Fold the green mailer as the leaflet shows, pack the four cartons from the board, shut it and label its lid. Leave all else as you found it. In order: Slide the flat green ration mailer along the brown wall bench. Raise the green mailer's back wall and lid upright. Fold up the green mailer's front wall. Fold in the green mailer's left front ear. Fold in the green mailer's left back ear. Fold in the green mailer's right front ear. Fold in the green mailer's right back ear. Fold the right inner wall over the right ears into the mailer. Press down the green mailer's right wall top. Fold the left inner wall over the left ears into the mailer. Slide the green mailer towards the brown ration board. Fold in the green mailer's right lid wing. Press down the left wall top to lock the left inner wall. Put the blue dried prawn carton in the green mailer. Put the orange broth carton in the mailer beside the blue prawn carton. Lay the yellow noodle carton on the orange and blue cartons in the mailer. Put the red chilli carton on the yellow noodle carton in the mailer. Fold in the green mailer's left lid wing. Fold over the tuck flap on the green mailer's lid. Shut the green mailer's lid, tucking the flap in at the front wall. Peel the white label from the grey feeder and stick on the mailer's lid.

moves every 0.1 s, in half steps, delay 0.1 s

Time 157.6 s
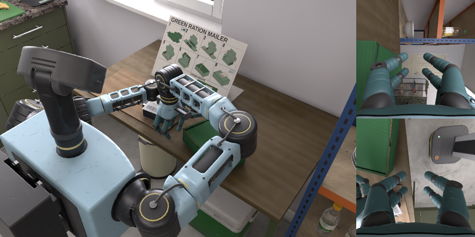C542 R492700452500600500436500423035t519475631i519525631m481525631r481475631e537643390 L523701485593503463503400499029t519523631i519478631m481477631r481522631e407696463

B495496510
hold
hold
hold
hold
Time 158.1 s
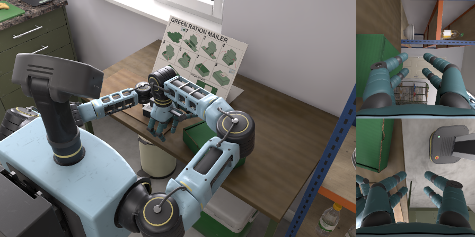C542 R490701452500600500438500421035t519475631i519525631m481526631r481475631e537643390 L520702486594503466503400499029t519523631i519478631m481477631r481522631e405696461

hold
hold
hold
hold
hold
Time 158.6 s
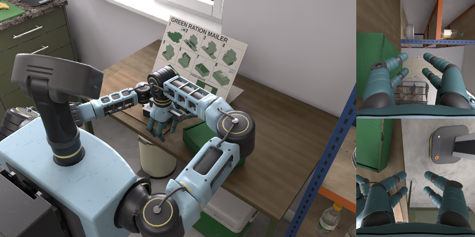C542 R490701451500600500438500421035t519475631i519525631m481526631r481475631e537643390 L520702486594503466503400499029t519523631i519478631m481477631r481522631e405696461

hold
R526488500505506503500t500504500i500495500m500495500r500505500 L475476484499474494500
R556480505507512507500 L451454471498446490500
R580470510511516508500t500504500r500505500 L421444464500422486500
R591466510514518510500t500504500i500495500m500495500r500505500 L400444459499410484500
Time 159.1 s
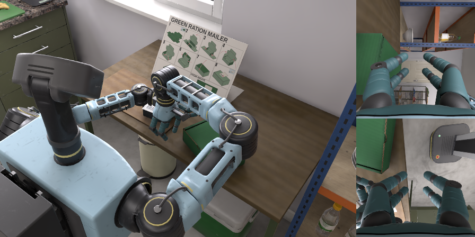C542 R495699452498600502435500424028t519478631i519522631m481522631r481478631e541643387 L516698484598501482501400499029t519523631i519478631m481477631r481522631e389699460

R599464511514520510500t500504500i500495500m500496500r500505500 L381466466499402484500e358428512
R603464512514522512500t500504500m500496500r500505500 L368496482500398490500e393442501
R605464514514522512500t500504500i500495500m500496500r500505500 L362534497497398496500e428486479
R605464514514522512500t500504500i500495500m500496500r500505500 L364564509495402505500e458522464
R603464514514522510500t500504500m500496500r500505500 L372582512493412507500
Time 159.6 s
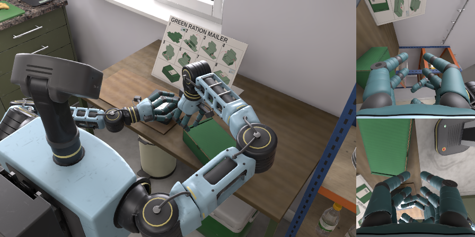C542 R515691456490599512425501434016t519483631i519516631m481517631r481485631e549643377 L492696481587494548495400497029t519523631i519478631m481477631r481522631e367691458

R603464514516522510500t500504500i500495500m500496500r500505500 L384592512491422509500
R603464512516522510500t500504500m500496500 L408594521491434509500
R603464512516522512500t500502500i500497499m500497499r500503499 L437588534491446509500
R582470509511518508500t500508497i500488495m500488495r500512495 L463568534495462507500
Rt500503499i500495498m500496498r500505498 L481542523
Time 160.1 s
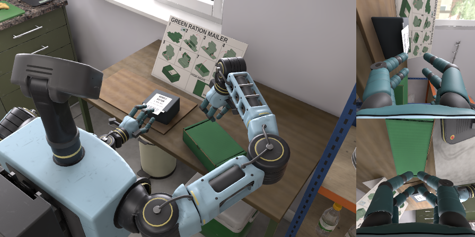C542 R536684459485596524416500446005t519489631i519510631m481511630r481490631e553644370 L472713487555502583501400502029t519523631i519478631m481477631r481522631e367699451

R520492501t500506497i500490496m500490496r500510496
R504496499502502500500t500498501i500502501m500502501r500499501
Rt500500501i500500501m500499500r500501500
hold
Rt500498501i500503501m500502501r500497501
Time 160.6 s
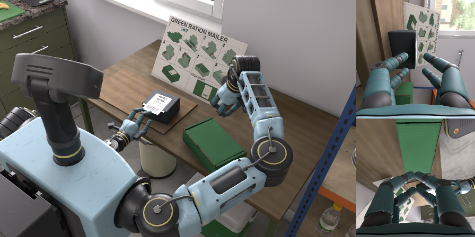C542 R540683460485595527414500449000t519491630i519506630m481508629r481494630e553644370 L470717489549503587502400503029t519523631i519478631m481477631r481522631e368700450

Rt500499501i500504502r500496502
Ri500503501 L500498502
Ri500502501m500501501r500498501
Rm500500501
hold
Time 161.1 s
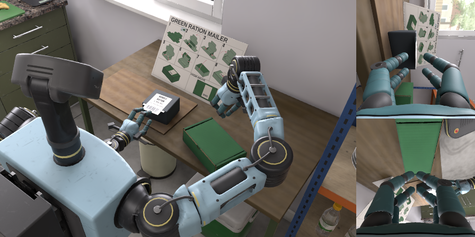C542 R540683460485595527414500449003t519490631i519509631m481510631r481491631e553644370 L470717490549503587502400503029t519523631i519478631m481477631r481522631e369700451

hold
L511502520t500495500i500505500m500505500r500495500
L521502541498500498500
L525502545t500495500i500505500m500505500r500495500
L520500535t500496500i500505500m500505500r500495500
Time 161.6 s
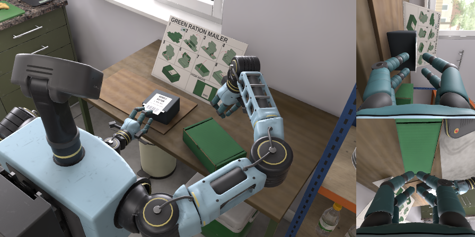C542 R540683460485595527414500449003t519490631i519509631m481510631r481490631e553644370 L472717494549503587502400503021t519519631i519481631m481481631r481519631e371701452

Lt500496499i500505499m500505499r500495499
L503498508t500498500i500502500m500502500r500498500
Lt500496499i500506498m500505498r500494498
Lt500496500i500504500m500504500r500496500
Lt500496500
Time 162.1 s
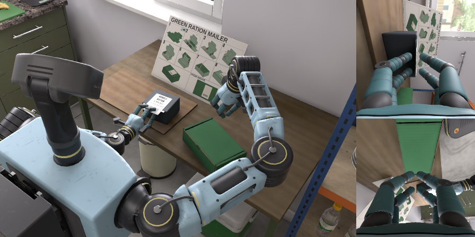C542 R540683460485595527414500449003t519490631i519509631m481510631r481490631e553644370 L474718497549504587501400504011t519514631i519487630m481486630r481513630e372701452

Lt500496501i500503501r500497501
Lt500496501i500503501m500503501r500497501
Lt500496500i500504500m500504500r500496500
Lt500495500i500505500m500504500r500495500
Lt500499500i500505500m500505500r500495500
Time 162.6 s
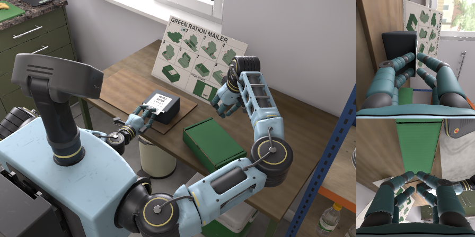C542 R540683460485595527414500449003t519490631i519509631m481510631r481490631e553644370 L474718497549504587501400504000t519508631i519492631m481491631r481509631e372701452

Lm500504500r500499500
Lt500495497i500505497m500504498r500495497
Lt500490495i500510494m500509495r500489494
Lt500487494i500514492m500514492r500483491
Lt500489495m500513493
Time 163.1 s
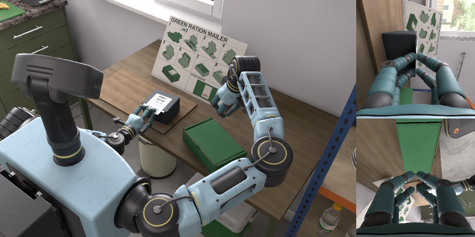C542 R540683460485595527414500449003t519490631i519509631m481510631r481490631e553644370 L474717497549504587501400504000t519507631i519494630m481494630r481507631e372701452

Lr500485492
L497496494i500514493
L494492489
L489484481
L486472474
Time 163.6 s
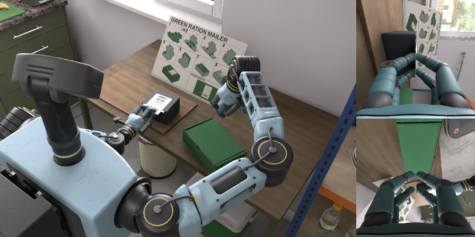C542 R540683460484595527414500449003t519490631i519509631m481510631r481490631e553644370 L474717497549504587501400504000t519506631i519494630m481494630r481506630e371700452

L481454469
L481440467
L486430476
L489428483
L494446491
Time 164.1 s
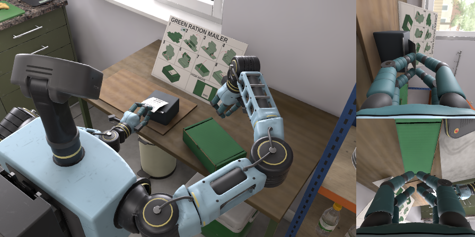C542 R540683460485595527414500449003t519490631i519509631m481510631r481490631e553644370 L471707491550504587502400504000t519506631i519494630m481494630r481506630e368697453

hold
hold
hold
hold
hold
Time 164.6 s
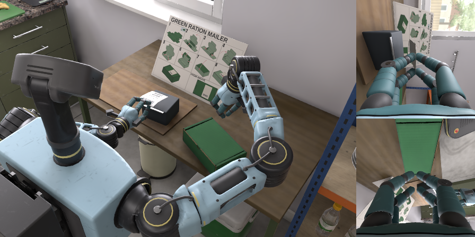C542 R540683460485595527414500449003t519490631i519509631m481510631r481490631e553644370 L471702491549504587501400504000t519506631i519494630m481494630r481506630e368696454

L541484475508510497500e532512507
R498500498500498500500 L583470450511520492500
L616464429513528492500
L629468421511532492500
R500498498 L634478414509536494500
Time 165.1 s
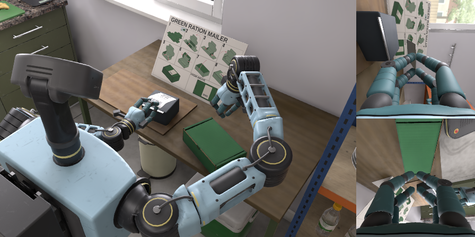C542 R540683460484595526414500449003t519490631i519509631m481510631r481490631e553644370 L484698484558498581498400499000t519506631i519494630m481494630r481506630e379702454

L634490412505536495500
L631504408502538500500
L627516409498536502500
L618528413495534507500
L606538416493532509500e581504487
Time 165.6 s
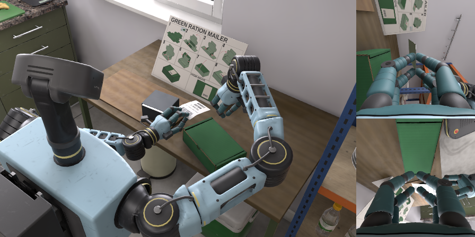C542 R540683460484595526414500449003t519490631i519509631m481510631r481490631e553644370 L512697467576495565496400497000t519506631i519494630m481494630r481506630e399707452

L593548425492528511500
L579552435492524511500
L554542455493518509500
hold
hold
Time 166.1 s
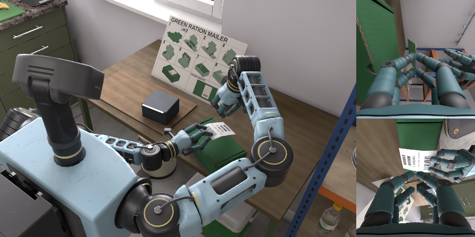C542 R540683460484595527414500449003t519490631i519509631m481510631r481490631e553644370 L529706453585503552502400502000t519506631i519494630m481494630r481506630e410708449

hold
hold
hold
hold
hold
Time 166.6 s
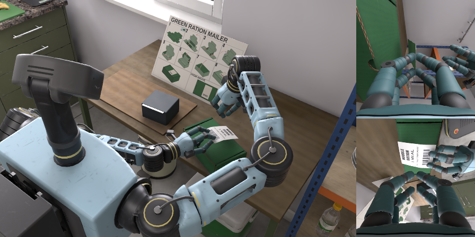C542 R540683460484595527414500449003t519490631i519509631m481510631r481490631e553644370 L530707453586504551503400502000t519506631i519494630m481494630r481506630e410708449

L496500499
hold
hold
hold
R512538500487502492500t500498500i500502500m500502500r500498500 L498510502497500507500
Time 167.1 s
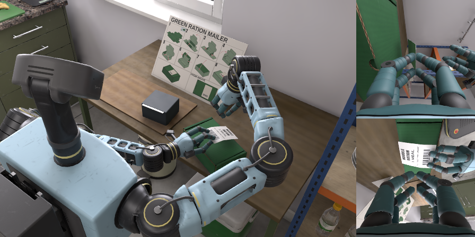C542 R540683460484595527414500449003t519490631i519509631m481510631r481490631e553644370 L530707453586504551503400502000t519506631i519494630m481494630r481506630e410708449

R524576500473502486500 L496522503492500513500
R535608501464502479500 L494528503484500529500
R535616503462500478500 L492528501475500544500
R520618511469500481500 L492522499467500560500
R505614517477500485500 L493516493462500567500
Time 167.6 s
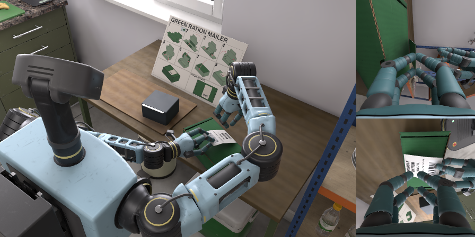C542 R546700461495600508414499449007t519488631i519511631m481512631r481489631e547649381 L529712454583523550520403512000t519506631i519494630m481494630r481506630e412705452

R494596515486500490500 L494508491472502553500
R493576509 Li500515492
R496550503 L495500493492502513500
R496530499
R497518496 L497498496
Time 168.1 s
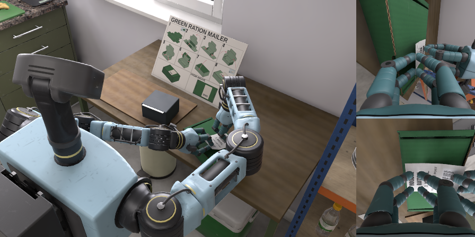C542 R546717463500600499414500449007t519488631i519511631m481512631r481489631e542655387 L528715453573552544545415527000t519506631i519495630m481494630r481506630e417700454

R497514496 Lt500493497i500511494m500509495r500489495
Lt500498499i500504498m500503498r500496498
Lt500501500i500499500m500499500r500501500
Lt500503500i500497500m500497500r500503500
Lt500505500i500495500m500495500r500505500
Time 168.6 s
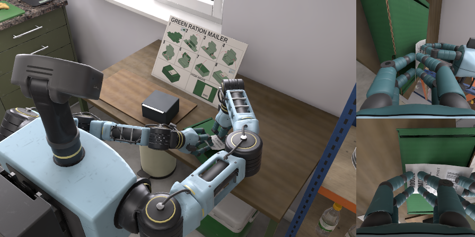C542 R546718463501600500414501449007t519489631i519511631m481512631r481489631e542655387 L528715452573553543545415527000t519507631i519494631m481493630r481507631e417700454

Lt500509500i500490500m500491500r500509500
Rr500498501 Li500489500
Li500490500m500495501r500505500
Li500493500
Rt499499501
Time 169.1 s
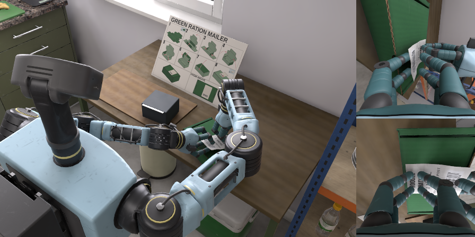C542 R546718463501600500414501449006t519489631i519511631m481512631r481489631e542655387 L528715453573553543545415527018t519516631i519482631m481484631r481516631e417700454

Rr500497501
Li500499500
Li500501500
Li500502500
Rt500499501
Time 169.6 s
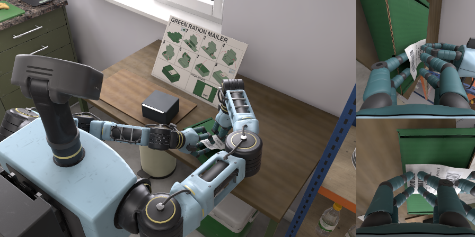C542 R546718463501600500414501449006t518489631i519511631m481512631r481489631e542655387 L528715452573553543545415527020t519516631i519480631m481484631r481516631e417700454

Rr500496502 Li500503500
hold
L500498502492500515500i500503500
L503496504475498544500
L505492505459498573500
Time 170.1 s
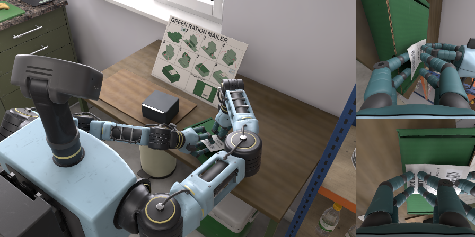C542 R546718463501600500414501449007t518488631i519511631m481512631r481489631e542655387 L528715453571557542549418529017t519516631i519483631m481484631r481516631e420698455

L505488503449500589500i500501501
L499486494451502585500
Rt500498501 L492482487460504567500
L481480483474502543500
Rr500495502 L469476481487502522500i500495500
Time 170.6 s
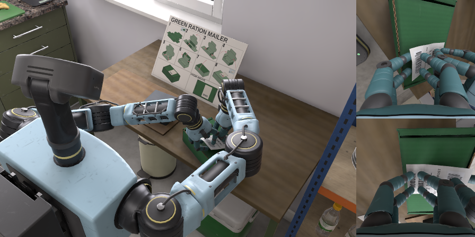C542 R546718463501600500414501449005t518490631i519512631m481512631r481490631e542655387 L528714452530594518581465548010t519516631i519490631m481484631r481516631e439684452

Rt500496502r500494502 L465478483i500491501
Lt500499500i500489501
Rm500499500 Li500490501
Rt500497501 Li500492501
hold
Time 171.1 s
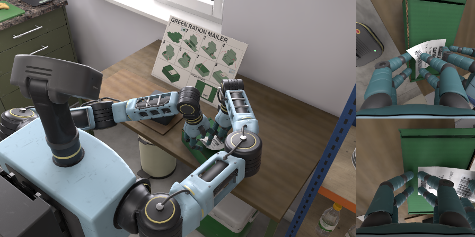C542 R546718463500600500414500449007t518489631i519511631m481512631r481488631e542655387 L523711450524596514583472548017t519516631i519483631m481484631r481516631e439683453

Li500496501
Rt500496501
Li500499500
Lt500497500i500499500m500504500r500497500
Ri500501500 Lt500495500i500501499m500505500r500496500
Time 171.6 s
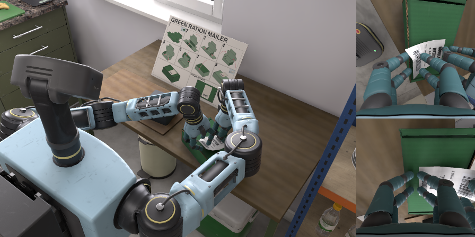C542 R546718463500600500414500449006t518489631i519511631m481511631r481489631e542655387 L523711450524596515583472548020t519516631i519480632m481484631r481516631e439683453

L498502500502498502500t500495500m500505500
L498502498505498503500t500495500m500505500r500496500
Ri500502501m500501501r500495502 L500502498505498503500t500495500m500505500r500496500
L500502498505498503500t500495500m500505500r500496500
Rt500496502 L498504500505498503500t500495500i500499500m500505500r500496500
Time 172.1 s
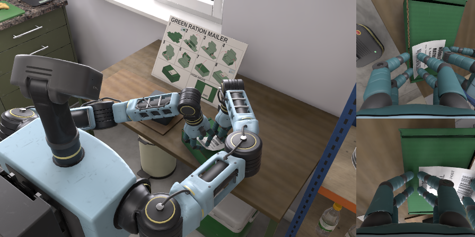C542 R546718463500600500414500449006t518489631i519511631m481511631r481489631e542655387 L523711450522596517583472549011t519509631i519481631m481491631r481510631e440683452

L498504500t500496500m500504500r500496500
Lt500499499i500501500m500503499r500498499
Rt501495502m500502501 Lt500497498i500507498m500507496r500494497
Lt500494496i500512496m500512493r500489494
Rm500502500 Lm500512494
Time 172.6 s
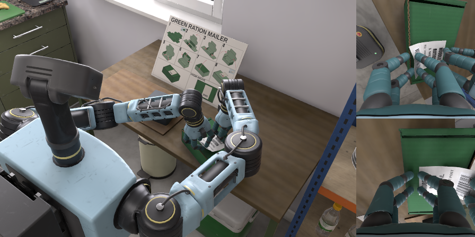C542 R546718463500600500414500449007t519489631i519512631m481511631r481488631e542655387 L523712450521596519583472549005t519505630i519484630m481493631r481509631e440683452

Lm500512494r500489495
Rr500495502 L500498500501500494500t500493497i500508497m500516492r500486493
L500494502504502477500t500492497r500485493
Rm500499500 L503490504510504462500m500516492
Rm500499500 L503486504517504453500t500493497e443542521
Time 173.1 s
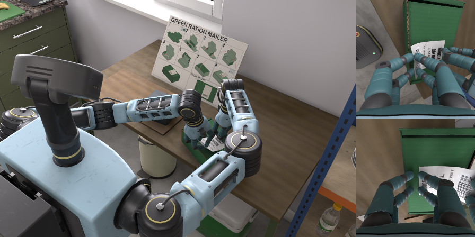C542 R546718463500600500414500449007t519489631i519512631m481512631r481488631e542655387 L523711450527594520581466548000t519503629i519489628m481494631r481507630e436685454

Ri500500501 L503486504517502457500e448538514
Rt500495501r500496502 L502490502511502470500
Ri500501501
hold
Ri500502501 Lt500497499i500503499m500512494r500490495
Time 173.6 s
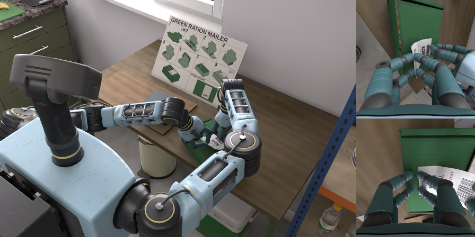C542 R546718463500600500414500449008t519487631i519511631m481512631r481488631e542655387 L524709451548583528572444542000t519502629i519490628m481495631r481507630e429690456

L502502498500500500500t500498499i500502499
Rt500498501
Ri500502501r500497502
Rt499499501 L502500500t500496498i500505498m500514493r500488494
Ri500503501 L507492503t500495498i500507498m500515492r500487493
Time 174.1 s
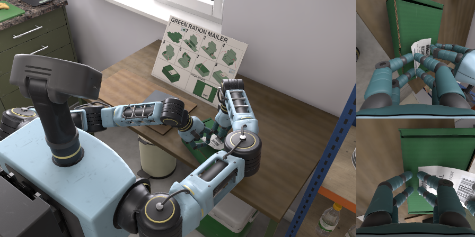C542 R546718463500600500414500449008t519487631i519511631m481511631r481488632e542655387 L524709451548583529572444542000t519503629i519489628m481495631r481507630e429690456

Rt499499501 L513484506m500516492r500486493
Rr500496501 L518478509
Rt500499500 L520474509
L520472509
Rt500499500 L517472507
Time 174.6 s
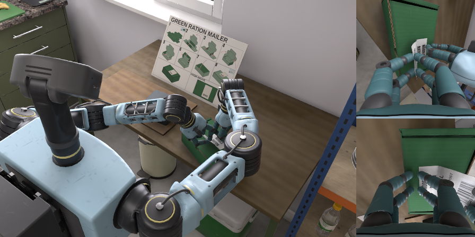C542 R546718463501600500414500449008t518487631i519512631m481511631r481489631e542655387 L527706452548583528572444542000t519503629i519490628m481495631r481507630e432687456

Rt500500501 L513478504i500505498m500515492r500487493
Rt500501500 L507486503i500506498m500516491r500486493
hold
hold
hold
